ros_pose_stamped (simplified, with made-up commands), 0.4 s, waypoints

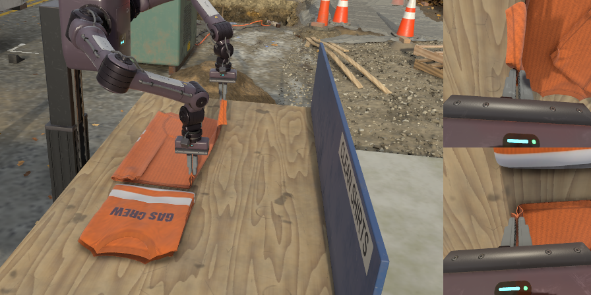R 446 -261 68, 4 0 -100, -100 0 -4, 4. L 487 250 164, 4 0 -100, -100 1 -4, 4. Base. Camera 677 -1734 867, -8 90 -43, 99 12 5
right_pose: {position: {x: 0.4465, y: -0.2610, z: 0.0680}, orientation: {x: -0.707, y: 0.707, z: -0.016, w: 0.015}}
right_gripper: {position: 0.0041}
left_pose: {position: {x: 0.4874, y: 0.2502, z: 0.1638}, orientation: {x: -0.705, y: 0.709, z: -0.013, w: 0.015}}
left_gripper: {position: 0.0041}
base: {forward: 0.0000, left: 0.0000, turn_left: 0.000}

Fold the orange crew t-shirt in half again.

right_pose: {position: {x: 0.4125, y: -0.2606, z: 0.0736}, orientation: {x: -0.705, y: 0.706, z: -0.045, w: 0.046}}
right_gripper: {position: 0.0000}
left_pose: {position: {x: 0.3998, y: 0.2511, z: 0.1727}, orientation: {x: -0.704, y: 0.708, z: -0.043, w: 0.045}}
left_gripper: {position: 0.0054}
